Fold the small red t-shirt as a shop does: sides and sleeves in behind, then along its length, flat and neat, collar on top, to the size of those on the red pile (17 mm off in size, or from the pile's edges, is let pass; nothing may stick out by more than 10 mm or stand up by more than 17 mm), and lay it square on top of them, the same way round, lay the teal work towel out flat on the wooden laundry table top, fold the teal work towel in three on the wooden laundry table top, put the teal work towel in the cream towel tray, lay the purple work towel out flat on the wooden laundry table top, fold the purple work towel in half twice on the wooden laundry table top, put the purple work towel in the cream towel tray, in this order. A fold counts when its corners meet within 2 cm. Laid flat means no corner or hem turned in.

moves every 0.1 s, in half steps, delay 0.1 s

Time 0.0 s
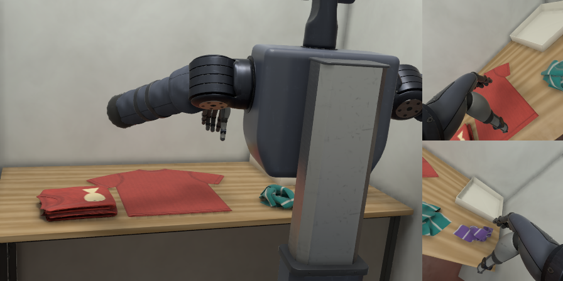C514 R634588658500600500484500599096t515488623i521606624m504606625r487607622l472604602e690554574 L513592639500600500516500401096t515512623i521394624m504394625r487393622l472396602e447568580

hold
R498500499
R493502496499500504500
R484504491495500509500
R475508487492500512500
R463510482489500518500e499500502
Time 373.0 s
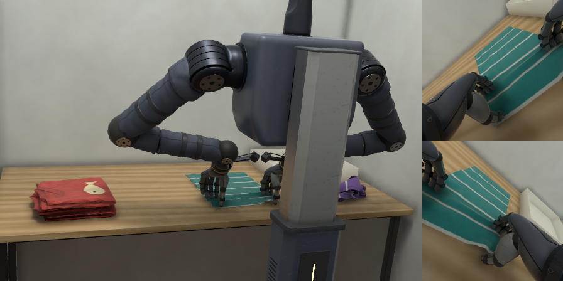C514 R561650660496600500466498594064t515507624i521586625m504587625r487587622l472589609e651587648 L516650646503600503528503404053t516488624i521420626m504420625r487419622l472418609e445586601

R497502512 L494502515
R497502512498500499500 L494502515t500498501
R497500512m500500501 L496500515t499498501
R497500512 L496500515
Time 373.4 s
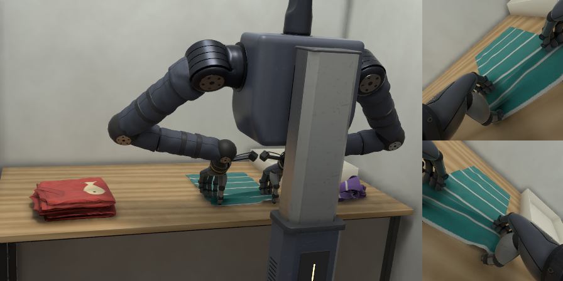C514 R561650662496600500466499594064t515507624i521586625m504586625r487587622l472589609e651587648 L515650649503600504528503404052t516487624i521420626m504420625r487419622l472418609e444585601

R497500510 L497502512
R498502506m500501500 L496502507
Lt500499500
Rm500502500
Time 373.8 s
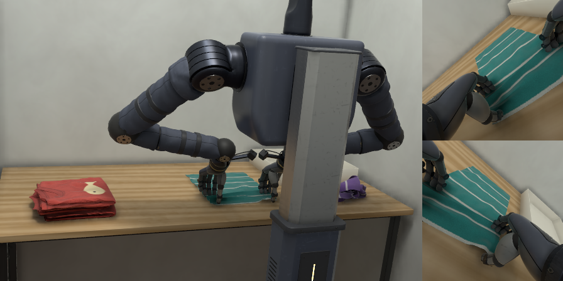C514 R560650664496600500466499594063t515507624i521586625m504585626r487587622l472589609e650587649 L514650651503600503528503404052t515486625i521420626m504420625r487419622l472418609e444585602

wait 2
R499494502t500510500i500491500m500492500r500492500l500492500
R499488502t500506501i500497501m500499500r500493500l500493500
R501482502t501517499i500492500m500496499r500494500l500494500
R503482505502500501500t500504500i500495500m500495500r500496500l500497500
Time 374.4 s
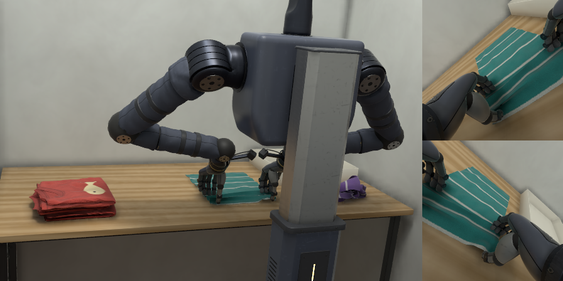C514 R560649664496600500466499594053t515513624i521581625m504581625r487581622l473582609e650587649 L514650651503600503528503404052t515487625i521420626m504420625r487419622l472418609e444585602

R506488508t500503500m500495500r500495500l500496500
R508494510i500497500m500495500
R506500508t500505500i500497500m500499500r500495500l500495500 Lt499499500
R505504505t501519496i500490498m500496499r500496500l500496500
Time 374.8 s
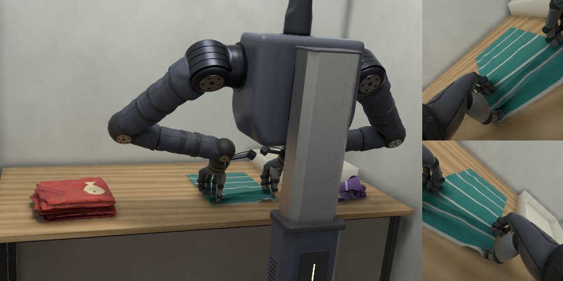C514 R561646666496600501466498594043t515519624i521576625m504577625r487576622l472578609e652585650 L514650651503600504528503404052t515487625i521420626m504420625r487419622l472418609e444585602

R503510503t500503500i500498500m500499500r500501500l500500499
R501514502t499494501i500502501m500499501r500502500l500502500 L500502500
R500514500t499489502i500505501m500500501
R500512500
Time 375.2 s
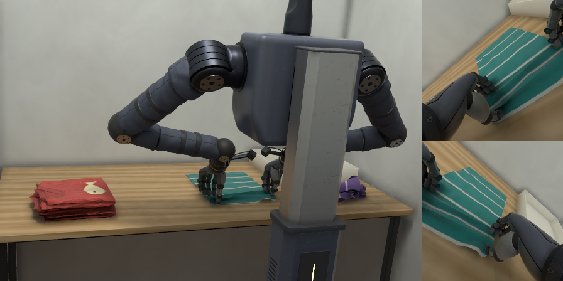C514 R562648667496600501466498594036t515523624i521573626m504575625r487575622l472577609e652585649 L514650651503600504528503404052t515487624i521420626m504420625r487419622l472418609e444585602

R500510500e499500504
R500508500
hold
hold
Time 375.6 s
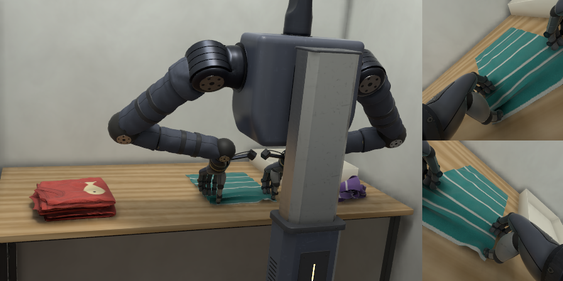C514 R562650667496600501466498594040t515520624i521574625m504575625r487575622l472577609e652585650 L514650651503600504528503404052t515487624i521420626m504420625r487419622l472418609e444585602

R501502498 L501502498
R502502494 L502502494
R503502490 L503502490t500500499
R506502487t501499500 L504502486
R507502483 L505502483t501502500
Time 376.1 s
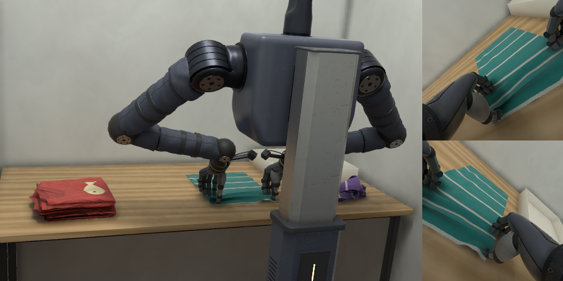C514 R562650666496600501466498594039t515520624i521574625m504575626r487575622l472577609e652585649 L515650650503600504528503404050t514485624i521420626m504420625r487419622l472418609e444585601

R507502481t500498500m500499499 L505502483
R505502483 L507502483
R505502483 L507502483t500502500e502502501
R505502483t500498500 L507502483t500503500
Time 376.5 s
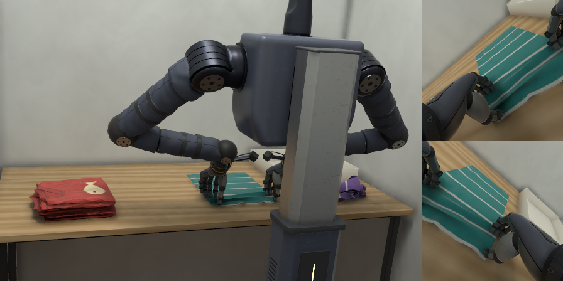C514 R564650662496600501466498594039t515520624i521574625m504574625r487575622l472577609e653586648 L516650647503600504528503404050t515485624i521420626m504420625r487419622l472418609e444586600

R507502483t500498500 L504502485t500503501
R507502483m500501501 L504502485t500503501
R506502485 L504502485
R503502488 L504502486
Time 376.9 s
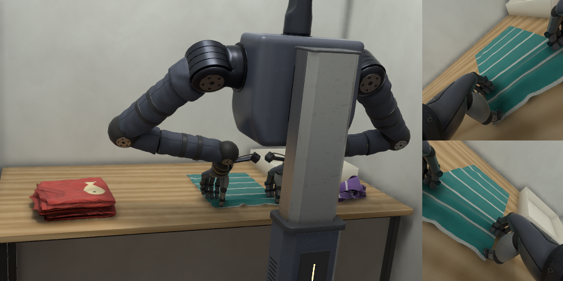C514 R565650659496600501466498594040t515519624i521574625m504574625r487575622l472577609e654586646 L517650644503600504528503404051t515486624i521420626m504420625r487419622l472418609e445587599

R502502492 L502504492t501503500
L501504496
R501502498t500498501
hold
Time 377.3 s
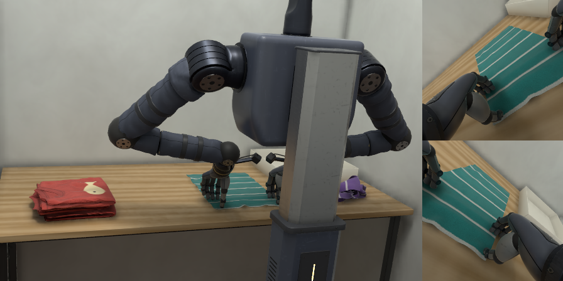C514 R565650657496600501466498594040t515520624i521574625m504575625r487575622l472577609e655586645 L517650642503600504528503404052t515487624i521420626m504420625r487419622l472418609e445587599

hold
R500496500t500497500 L501496498
R500488500 L500488500
R499478502 L501478502t500501500
R499474504t500501500e501490511 L499474504t500498500
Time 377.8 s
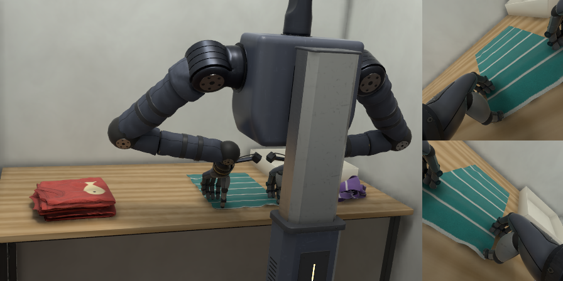C514 R565649657496600500466498594042t515518625i521574625m504575625r487575622l472577609e655586645 L517649642503600504528503404054t516489624i521420626m504420625r487419622l472418609e445587599

R497482503t500502500 L499482504
L499494502t499498500
hold
hold
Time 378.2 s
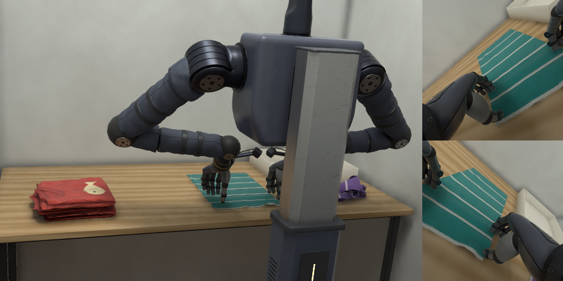C514 R565645657496600501466498594041t515519625i521574625m504575625r487575622l472577609e655585647 L517645642503600504528503404052t515487624i521420626m504420625r487419622l472418609e444586599

R498496506t500499500i500502500m500502500r500502500l500502500 L498496506t500496500i500504500m500504500r500504500l500503500
R496490515 L494492515i500503500m500501500
R490484530 L490484530t500497500i500503500m500502500e491480516
R482480543t500499500 L484478543t500496499i500502499m500501500l500501500
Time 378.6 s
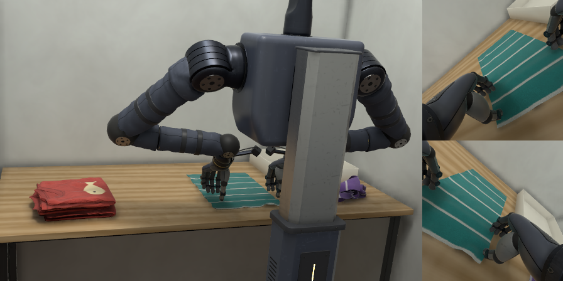C514 R564643661496600501466498594043t515518625i521576625m504577626r487576622l472579609e654584648 L516643646503600504528503404046t515484625i521423626m504422625r487423622l472420609e443584601

R480476552 L481476553498500499500t500492499i500505499m500503500
R478478556 L478480556t500501500i500501500m500501500
R476482558 L480482559t500502500i500499500
R476486558e479488532 L480486559e494476523
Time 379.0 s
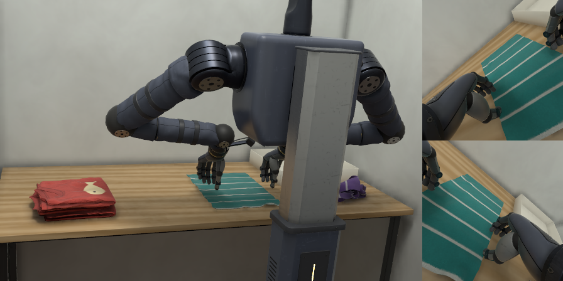C514 R560639671496600500466498594044t515518625i521576625m504577626r487577622l472579609e652583652 L512639656503600503528502404041t515480624i521425625m504424625r487423622l472421609e442580604

R478492558498500499500 L480492559498500499500i500499500
R477496560 L480496559
R477502560 L480500559
R478504558 L480504559
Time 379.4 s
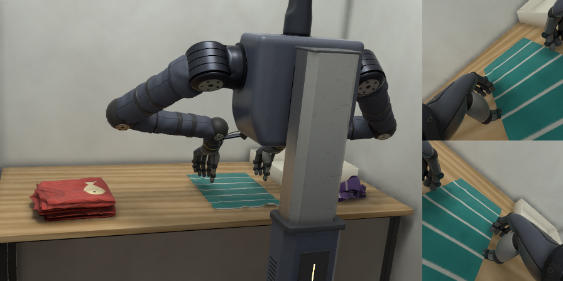C514 R554638686496600499466499594044t515518625i521576625m504577626r487577622l472579609e646581659 L507638670503600502528501404044t515482624i521424625m504423625r487423622l472421609e442576609

R476508558 L480508559e505488518
R477510560 L480512559e507490519
R478516556 L479516554e508494517
R483516549 L483516547e510498515
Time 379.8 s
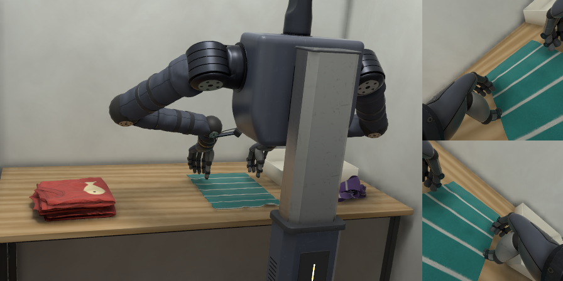C514 R549640698496600499466499594044t515518625i521576625m504577626r487577622l472579609e639581663 L503641683503600502528501404044t515482624i521424625m504423625r487423622l472421609e443574613

R487512534 L489512534
R492508521 L492506523
R497504510 L497504510
hold
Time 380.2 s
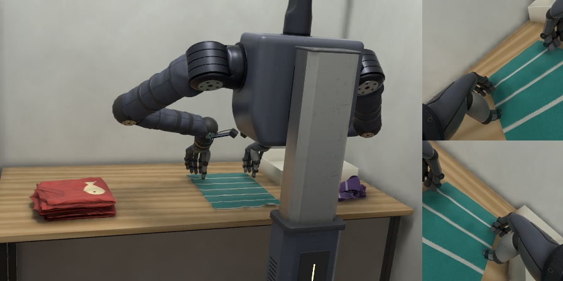C514 R548643704497600499466499594044t515518625i521576625m504577626r487577622l472579609e637581664 L501642688503600502528501404044t515482624i521424625m504423625r487423622l472421609e445574615

L501500498
hold
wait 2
R500512500 L500512500
R500524500 L499524502
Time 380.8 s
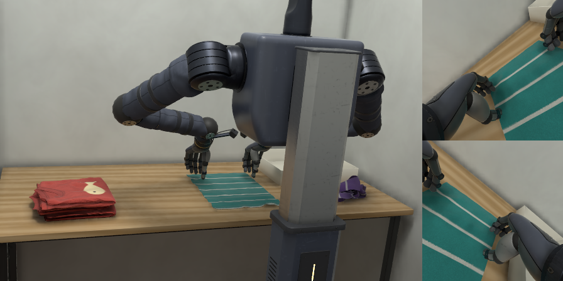C514 R547643704496600500466499594044t515518625i521576625m504577626r487577622l472579609e636582664 L501643688503600502528501404044t515482624i521424625m504423625r487423622l472421609e445574615

R500528500 L499528502
R500524500 L500524500
R501520498 L500518500
R501514498 L500514500
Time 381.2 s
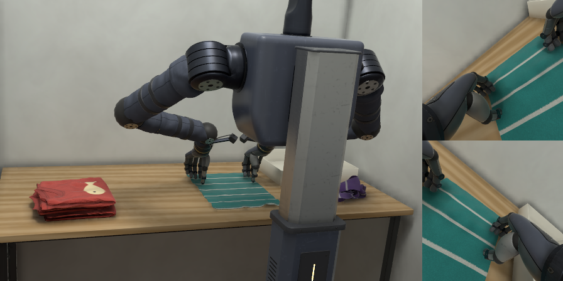C514 R547648704496600500466499594044t515518625i521576625m504577626r487577622l472579609e635583663 L501648689503600502528501404044t515482624i521424625m504423625r487423622l472421609e446576614

R500508500 L500508500
R500504500 L500506500
R500502500e499496504
hold
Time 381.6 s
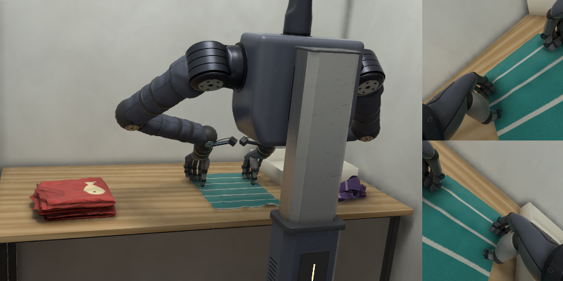C514 R547650704496600500466499594044t515517625i521576625m504576625r487577622l472579609e635584663 L501650689503600502528501404044t515482624i521424625m504424625r487423622l472421609e447577614

hold
R499502502t500505500i500496500m500496500r500495500l500496500 L499500502t500496500i500504500m500504500r500505500l500504500
R499502504i500495500m500495500 L499500504i500505500r500506500
R498502506t500505500i500495500m500495500r500495500l500496500 L498500506m500504500r500506500l500504500
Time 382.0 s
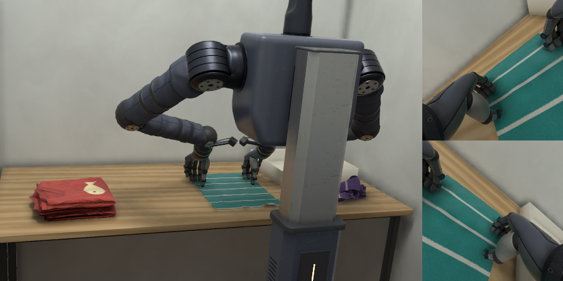C514 R547650704496600500466499594040t515519625i521574625m504575625r487574622l472577609e635584663 L501650689503600502528501404040t515481624i521426625m504425625r487426622l472423609e447577614

R498502506t500505500i500495500m500495500r500494500l500495500 L498500506t500497500i500505500m500504500r500506500l500505500
R498502506t500505500i500495500m500495500 L498500506t500497500i500504500m500504500r500506500
R498502506t500505500i500495500m500495500r500494500l500495500 L498500506i500505500m500504500r500506500l500505500
R498502506t500505500i500495500m500495500r500494500l500495500 Lt500497500i500505500m500504500r500506500l500505500
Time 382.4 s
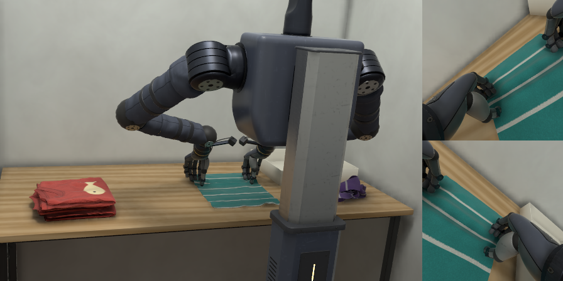C514 R547650705496600500466499594029t515524625i521568625m504568625r487567622l472571609e634583663 L501650690503600502528501404031t515477624i521432625m504430625r487433622l472428609e447577615

R498502506t500506500i500495500m500495500r500494500l500495500 L499500504t500497500i500505500m500504500r500506500l500505500
R498502506t500506500i500495500m500495500r500494500l501494500 L498502506t500496500i500505500m500504500r500506500l501506500
Rt500506500i500495500m500495500r500494500l501494500 L496502505t500496500i500505500m500504500r500506500l501506500
R497502503t500506500i500495500m500495500r500494500l500494500 L496500505t500496500i500505500m500504500r500506500l500506500
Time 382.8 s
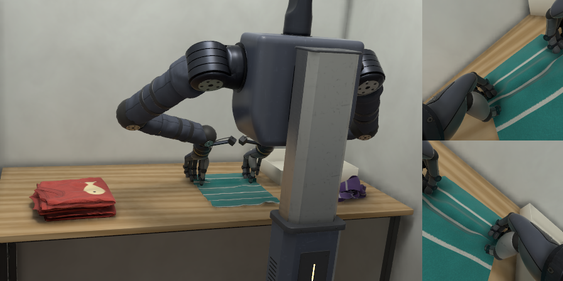C514 R547650706496600500466499594017t515530625i521561626m504562625r487560622l472564609e634583664 L501650691503600502528501404023t515474624i521438625m504435625r487441622l472435609e448577615

R496502505t500506500i500494500m500495500r500494500l500494500 L496500505t500496500i500505500m500504500r500506499l500505500e500494506
R498502506t500507500i500494500m500495500r500494500l500494500 L498500506t500496500i500505500m500504500r500506499l500506500
R498502506t500507499i500494500m500495500r500494500l500494500 L498500506t500495500i500505500m500504500r500506500l500506500
R498502506t500508499i500494500m500495500r500494499l500494500 L498500506t500495500i500505500m500504500r500505500l500506500
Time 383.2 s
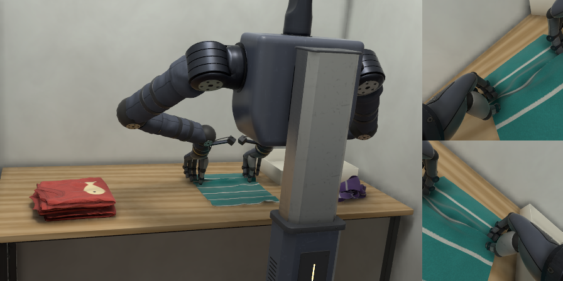C514 R546650707496600500466499594005t515536625i521555626m504556626r487552622l472557610e633583664 L500650692503600502528501404013t515470624i521444626m504440625r487448621l472443610e448576616

R498502506t500508500i500494499m500494500l500494500 L498500506t500495500i500506500m500504500l500506500
Rt500503499i500493498m500494499l500495500 Lt500495500i500506499m500504500l500506500
R499504502m500494499r500499500 Lt500495500i500506498m500504500
R499504502t500509497m500498499 Lt500494500i500504499m500504500
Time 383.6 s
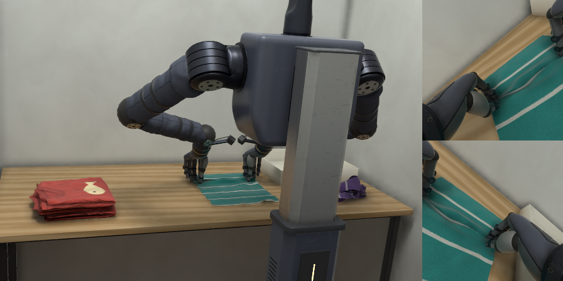C514 R546650708496600500466499594000t515538626i522552626m504551626r487548621l472550610e633583664 L500650693503600502528501404003t515465624i521449626m504445625r487452621l472449610e448576616

Rt501515496i499494498m500498499 Lt500493500m500505500
Rt501520494i498492497m500498498 Lm500505500
Rt501520494 Lt500497499m500506500
Lt500491498m500502499
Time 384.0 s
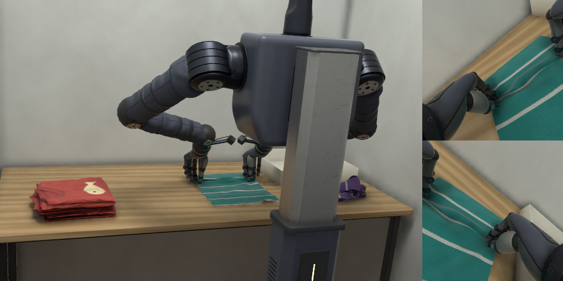C514 R546650708496600500466499594000t515538626i522551626m504550626r487547621l472549610e633583664 L500650693503600502528501404000t515464626i521449626m504448626r487452621l472451610e448576616

Ri499490496 L500504500t501485496i499507498m500503498
Lt501480493i499510496m500503497
Lt501480493
hold
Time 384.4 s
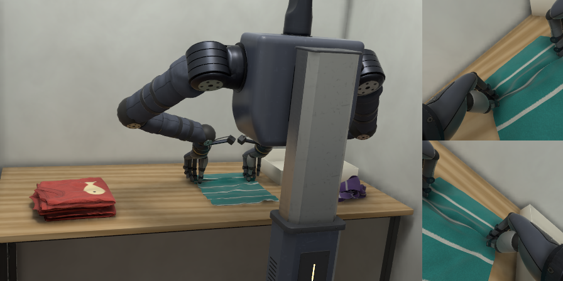C514 R546650708496600500466499594000t514540626i521553626m504551626r487547621l472549610e633583664 L500650693503600502528501404000t515463626i522449626m503448626r487452621l472452610e448576616

hold
R502500501502500501500 L500500500502500501500
R502496499 L501496498
R502486494503500503500 L502486492504500501500
R501476488507500504500 L505476489508500500500
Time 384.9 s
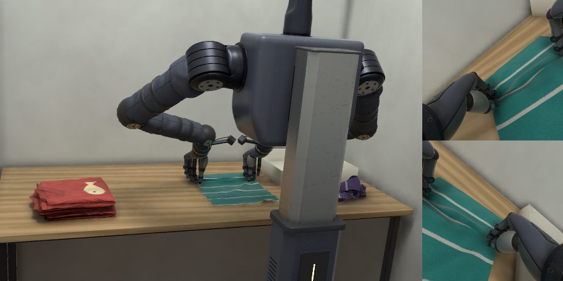C514 R546649708496600500466498594000t514540626i521553626m504552626r487547621l472549610e633583664 L500649693503600503528502404000t516462626i522449626m503448626r487452621l472452610e448576616

R505470481509500505500 L507470481510500501500
R509468475511500505500 L509466475512500501500
R510466472513500506500 L510466472514500504500
R511466468513500506500e528496489 L511468466515500504500t501483494e486498484
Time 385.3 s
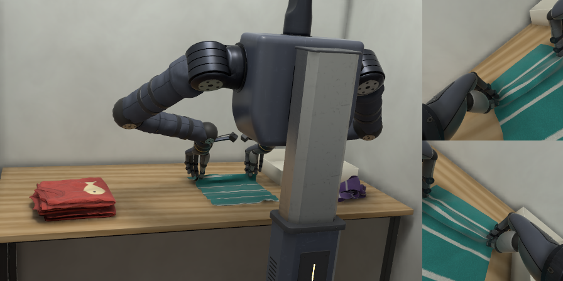C514 R547643704493599507466491594000t514540626i521553626m504552626r487547621l472549610e638583662 L501643689502599510528509404000t516461625i522449626m503450625r487452621l472452610e445576613

R511470466513500506500e528496487 L512470464515500504500
R512474464515500506500e526500482 L512472462514500504500
R511480459515498506500 L513480460514500504500
R513484460513500506500 L513484458515502504500
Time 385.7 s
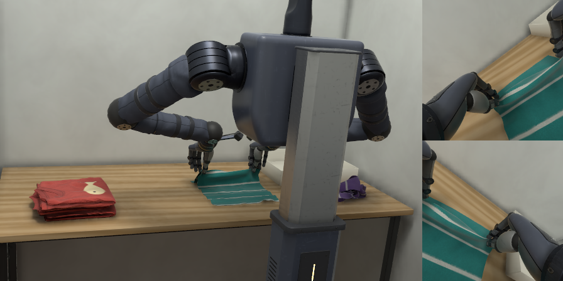C514 R550636696488597519467478592000t514540626i521553626m504552626r487547621l472549610e645583657 L504636681499597522527522406000t516461625i522448626m503450625r487452621l472452610e442577608

R513486458513500506500 L514488456515502504500
R516488457515500504500 L514490456514500504500
R514492454515500504500 L516492455514500504500
R514494454515500506500 L516494455515500504500e505518483
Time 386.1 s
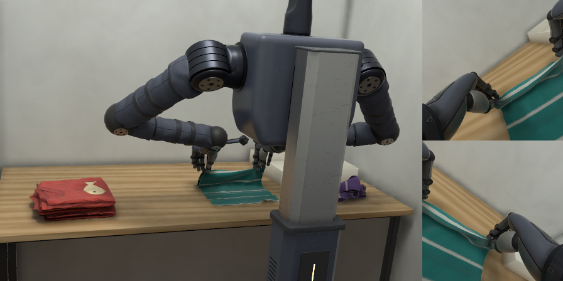C514 R553633688484594529468467589000t514540626i521553626m504552626r487547621l472549610e650585651 L507633672496594533526533409000t516461625i522448626m503450625r487452621l472452610e441581602

R514498456513500506500 L514498454514500504500e506518485
R514502456511500505500 L514502454512500503500e507522481
R514506456511500505500 L514506456512500503500e510524480
R515508459512500503500 L516508457512500503500e511522482
